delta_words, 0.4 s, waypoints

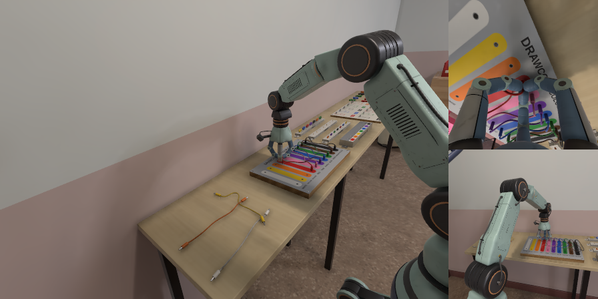R 194 463 849, 0 100 -1, 25 0 97, 3, tips 0 -10 132, 8 5 132, -9 6 132. Base. Camera 495, -4 42 91, 100 9 0

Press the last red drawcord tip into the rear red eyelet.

R down 4 tipaway 0 close 1t500511490i486491485m516490484 B500500500
